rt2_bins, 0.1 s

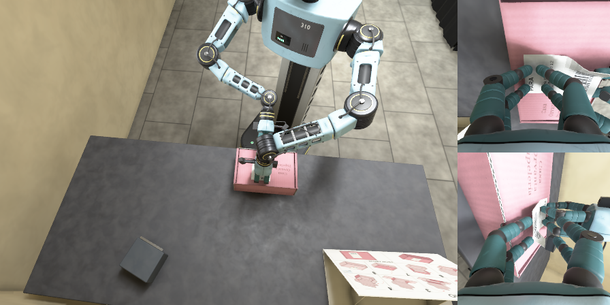R 470 107 854, 77 40 -49, 43 23 87, 35, tips 19 -9 131, 19 43 132, -19 41 131, -19 -7 132. L 558 152 844, 2 1 -100, -88 -47 -2, 4, tips 19 11 129, 19 -9 129, -19 -14 131, -19 21 131. Base. Camera 954 301 1807, -37 -29 -88, -57 82 -3

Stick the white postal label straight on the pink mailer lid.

0 129 128 128 128 128 128 182 128 128 128 128 128 128 128 128 128 128 128 128 128 127 131 128 129 128 227 128 128 128 128 128 128 128 128 128 128 127 128 128 128 128
